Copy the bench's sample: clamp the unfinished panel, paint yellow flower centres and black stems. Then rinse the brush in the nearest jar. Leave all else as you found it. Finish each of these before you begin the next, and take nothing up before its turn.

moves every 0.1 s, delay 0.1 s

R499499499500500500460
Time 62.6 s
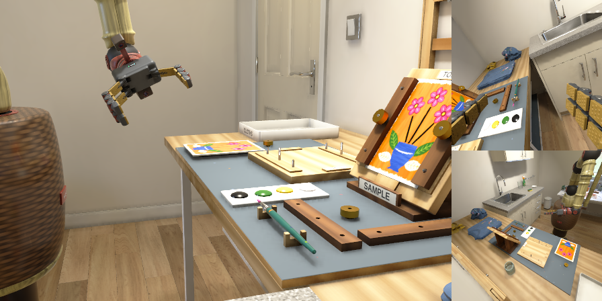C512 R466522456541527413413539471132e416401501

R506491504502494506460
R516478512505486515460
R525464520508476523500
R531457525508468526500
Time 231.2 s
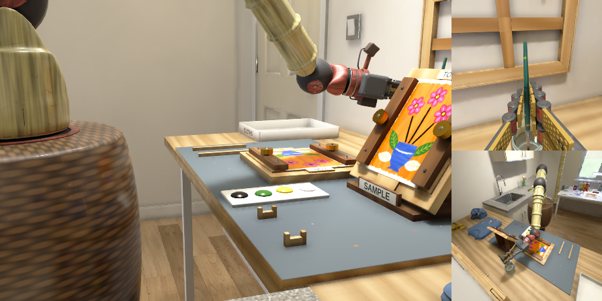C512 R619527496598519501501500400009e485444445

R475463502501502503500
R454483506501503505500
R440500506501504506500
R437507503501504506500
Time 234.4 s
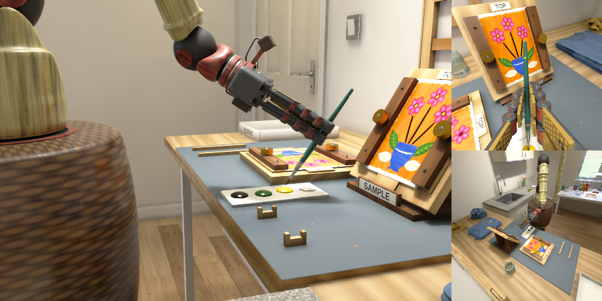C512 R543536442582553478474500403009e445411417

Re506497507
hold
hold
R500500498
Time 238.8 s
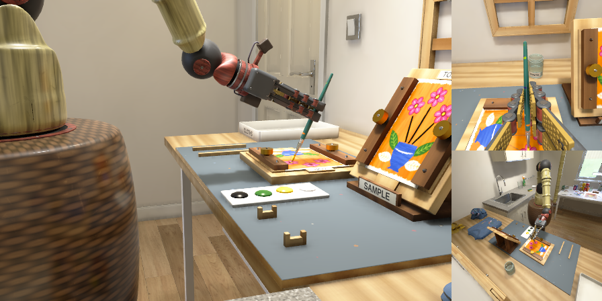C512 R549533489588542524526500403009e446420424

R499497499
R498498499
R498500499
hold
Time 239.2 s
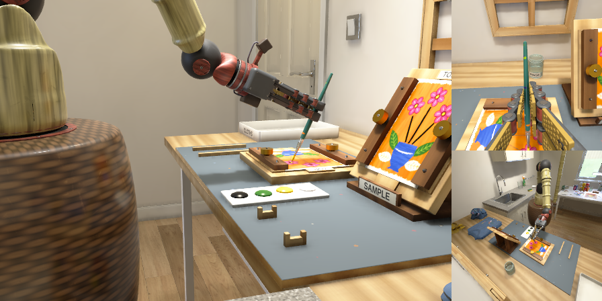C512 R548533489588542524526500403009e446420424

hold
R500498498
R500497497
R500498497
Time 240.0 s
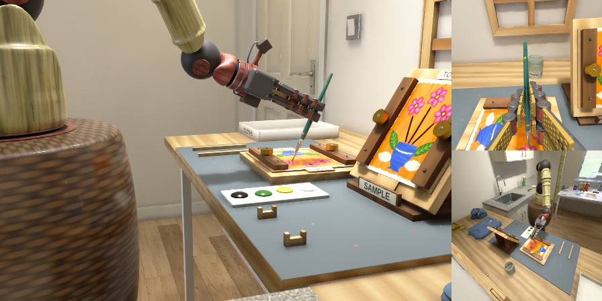C512 R548533489588542524526500403009e446420423

R501492497
R508490495
R515491492
R520495490
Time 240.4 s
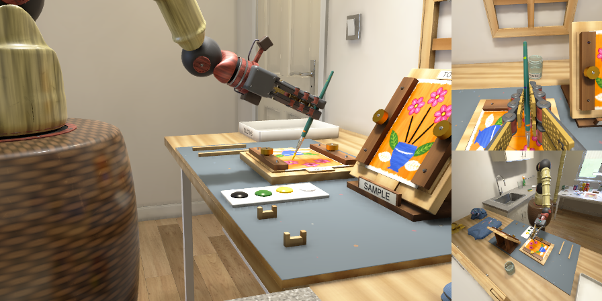C512 R550531488588542524526500403009e446419423

R520497489
R517500491
R512502493
R506501495
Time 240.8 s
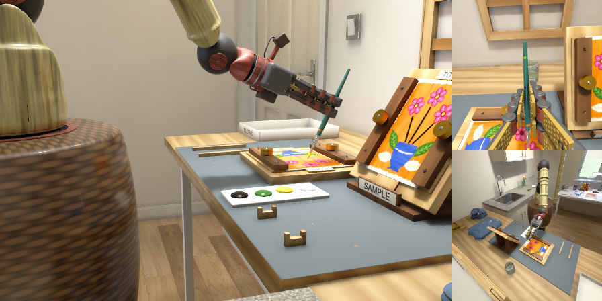C512 R557530485588542524526500403009e448420421

hold
hold
hold
R500500499
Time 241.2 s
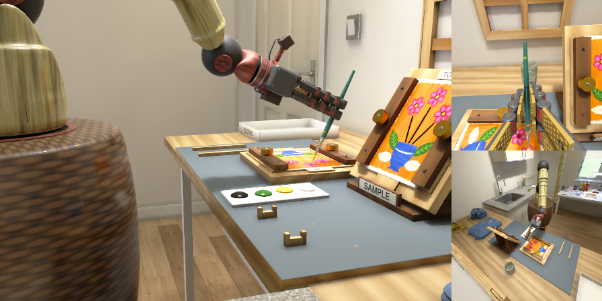C512 R559531484588542524526500403009e449421421

R500503500
R499504499
R499503499
hold
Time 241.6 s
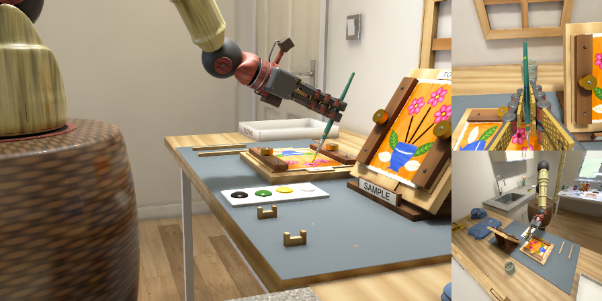C512 R559533484588542523526500403009e450422422

hold
hold
hold
R499498499
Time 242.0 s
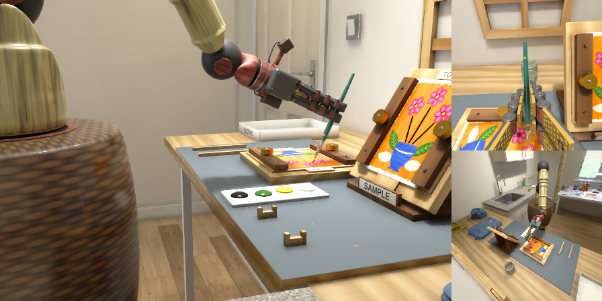C512 R559533484588542524526500403009e450422422

R499496499
R498498499
R498500499
hold
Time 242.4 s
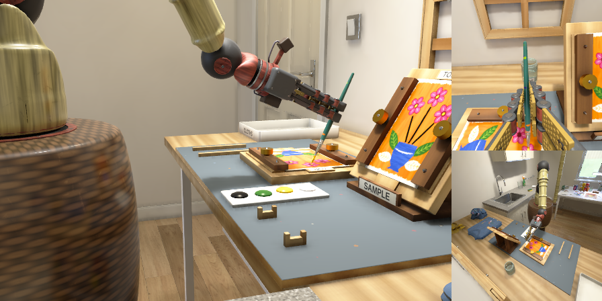C512 R559533484588542524526500403009e450422422

hold
R500498498
R500496498
R500498497
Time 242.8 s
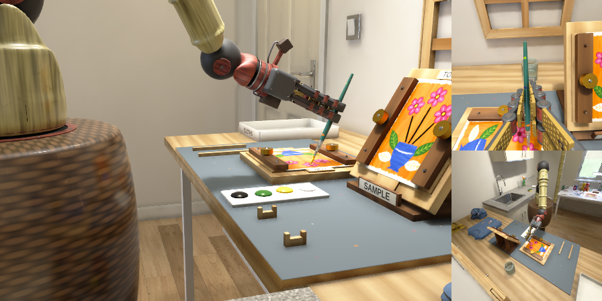C512 R559533484588542524526500403009e450422422

R500500497500500500500
hold
R500499498
R500495498
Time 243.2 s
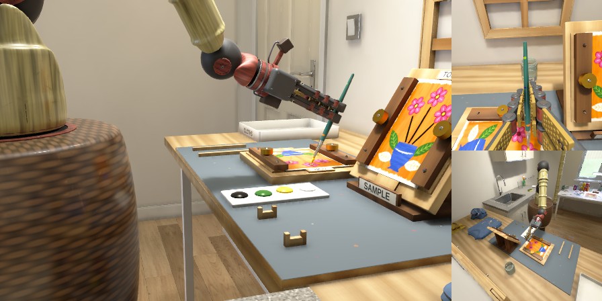C512 R559533484588542524526500403009e450422422

R501492499
R506490505
R512492511
R515494515
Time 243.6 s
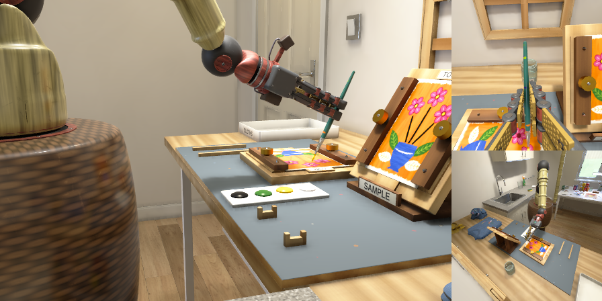C512 R560531484588542524526500403009e450421422

R515497514
R512499511
R509501508
R505501504
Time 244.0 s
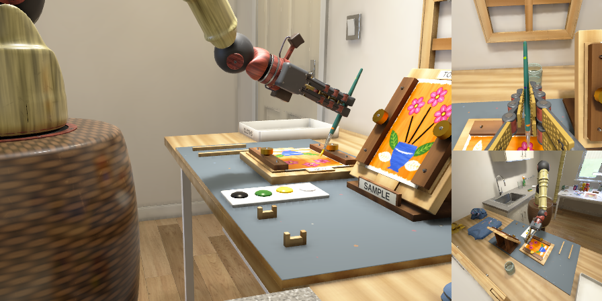C512 R565530490588542523526500403009e454422426

hold
hold
R499498498
hold
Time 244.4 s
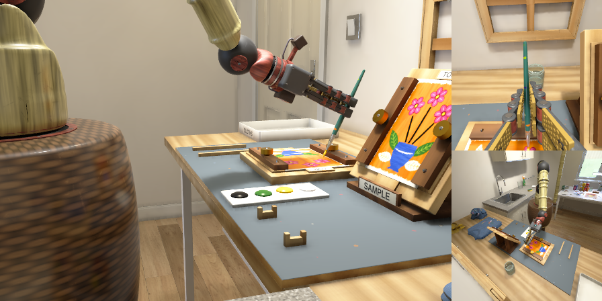C512 R567531492588542523526500403009e455423427

hold
R499501498
R499503498
R499504498
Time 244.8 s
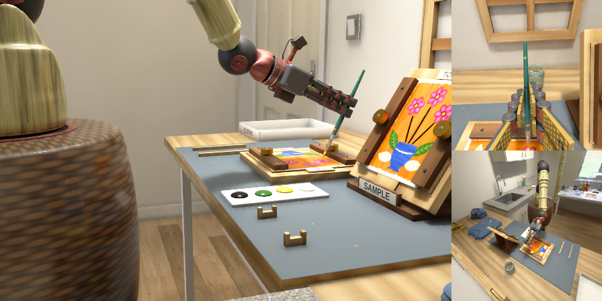C512 R567531492588542524526500403009e455423427

R499503498
hold
hold
R499498499
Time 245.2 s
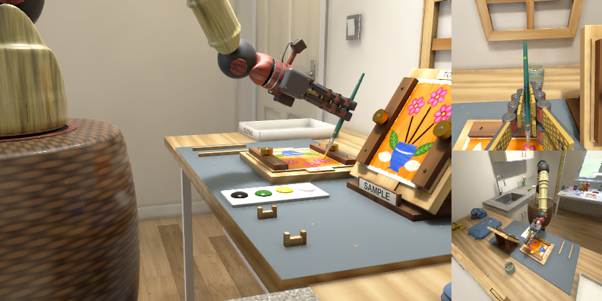C512 R567533492588542524526500403009e456424428

R499497499
R499498499
R499500499
hold
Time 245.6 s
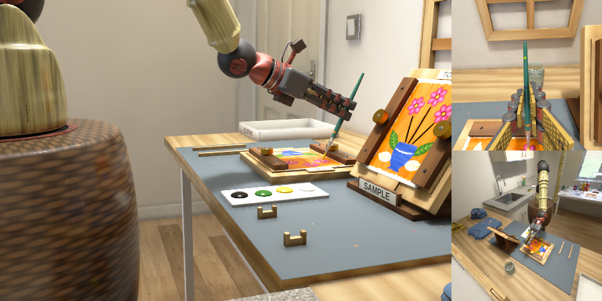C512 R567533492588542524526500403009e456424428

hold
R499498498
R499497498
R500498497
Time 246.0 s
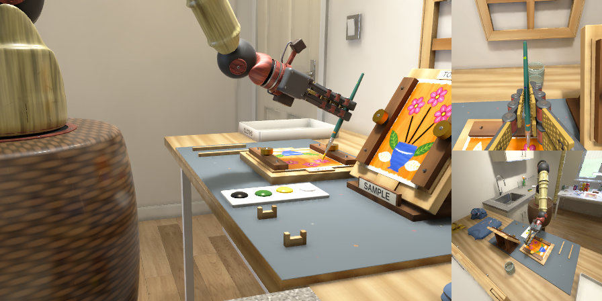C512 R567533492588542524526500403009e456424428

R500500497
hold
R500499498
R500496498
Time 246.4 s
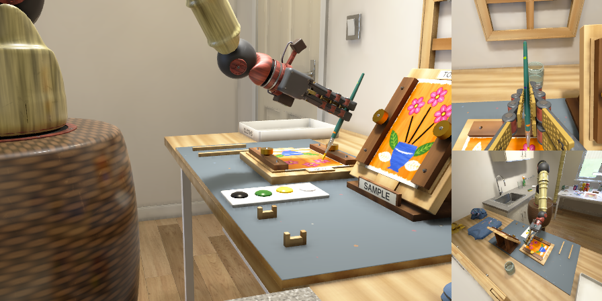C512 R567533491588542524526500403009e456424428

R499492498
R499492499
hold
hold
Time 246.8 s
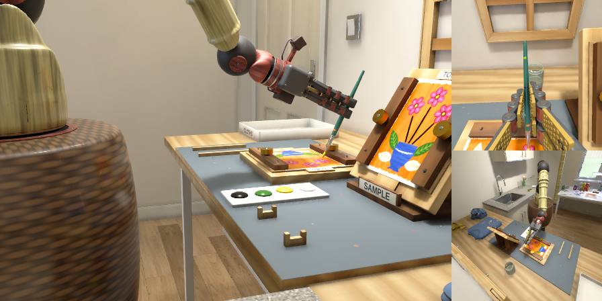C512 R567531491588542524526500403009e455423427

hold
R507486499500501499500
R516474499500503498500
R535469502501506495500
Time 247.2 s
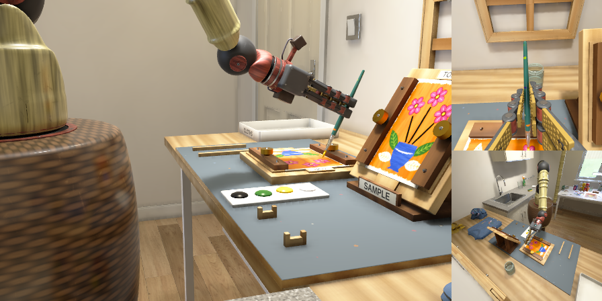C512 R567530491588542523525500403009e455423427

R551475503501509493500
R561478504501510492500
R562477504501510491500
R560475504501509490500
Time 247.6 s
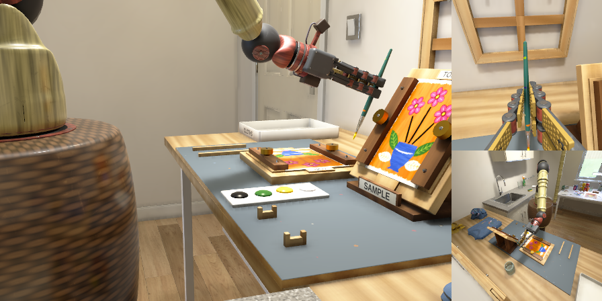C512 R583521493592536515517499401009e464424433

R558475503502508490500
R552477502502507491500
R542482501501506492500
R524488500501503495500
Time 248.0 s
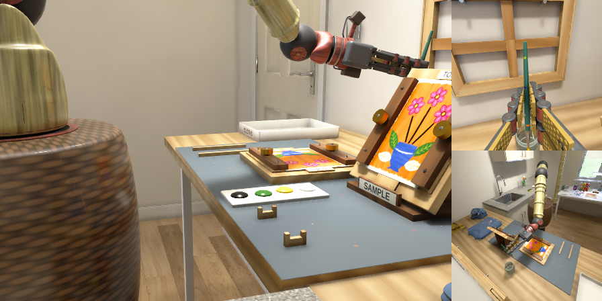C512 R610511495597522503503500400009e477432441

hold
Re507501505
R498497498500500499500
hold
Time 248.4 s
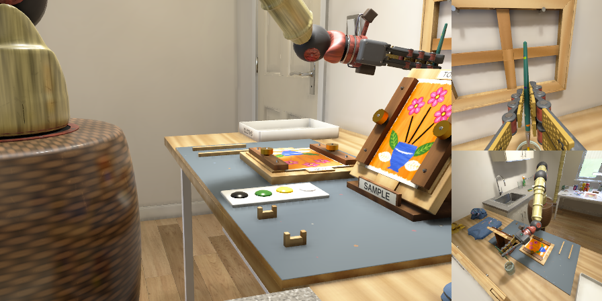C512 R616509496598518500500500400009e480434442

hold
hold
hold
hold
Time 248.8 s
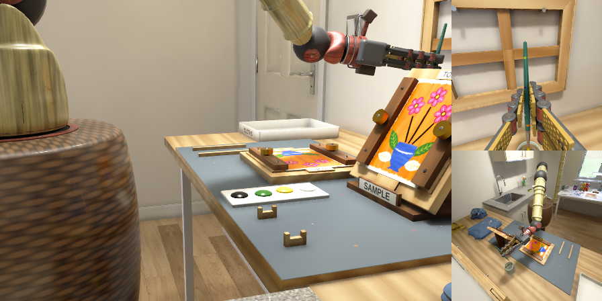C512 R617509496598518500500500400009e481434443

R499497498
hold
hold
hold
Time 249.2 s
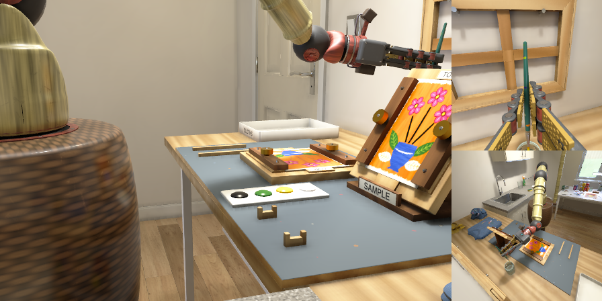C512 R617508496598518500500500400009e481434443

R503511498
R506525498500500499500
R505538498
R502540499
